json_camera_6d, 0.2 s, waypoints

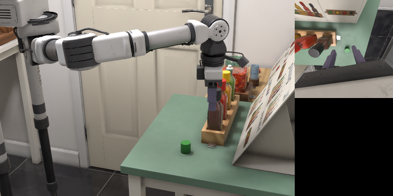R 188 13 1288, 3 91 41, -7 41 -91, 50. Base. Camera 712, -3 -91 -41
{"arm": {"position": [0.188, 0.013, 1.288], "rotation": [0.997, 0.003, -0.080, -0.074, 0.413, -0.908], "gripper": 0.050}, "base": [0.000, 0.000, 0.000]}

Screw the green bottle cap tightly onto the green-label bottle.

{"arm": {"position": [0.176, 0.033, 1.293], "rotation": [0.934, -0.179, 0.308, 0.354, 0.377, -0.856], "gripper": 0.050}, "base": [0.000, 0.000, 0.000]}
